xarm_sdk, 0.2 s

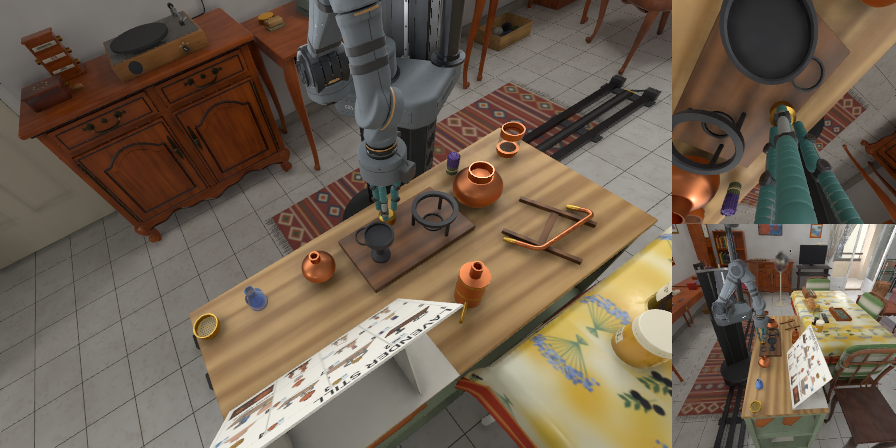R 358 170 63, -1 0 -100, 77 -63 -1, 28. Base. Camera 828 414 722, -46 -41 -79, -49 86 -16
arm.set_servo_cartesian([358.4, 170.0, 63.1, -179.6, 0.6, 50.6])
arm.set_gripper_position(187)
base.move(0.0, 0.0, 0.0)

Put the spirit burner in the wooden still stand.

arm.set_servo_cartesian([359.1, 170.0, 60.1, -179.6, 0.4, 50.6])
